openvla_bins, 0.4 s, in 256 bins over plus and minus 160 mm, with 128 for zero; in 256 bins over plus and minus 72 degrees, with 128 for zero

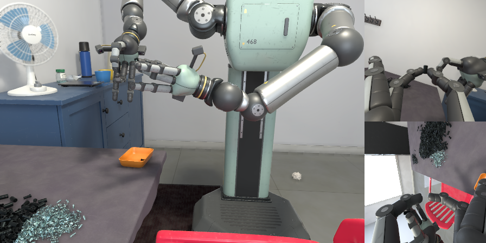R -178 -129 692, -10 74 -67, -1 67 74, 9, tips 0 -14 129, 23 102 129, 0 12 131, -23 101 130. L -101 -140 636, -93 -32 -17, -1 -46 89, 6, tips 0 13 145, 23 -93 137, 0 -11 146, -23 -94 136. Camera 334, 0 -97 -26

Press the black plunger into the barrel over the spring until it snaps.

129 176 166 143 199 79 18 128 128 128 128 128 128 128 128 128 128 128 128 162 139 134 128 128 128 0 128 128 128 128 128 128 128 128 128 128 128 128
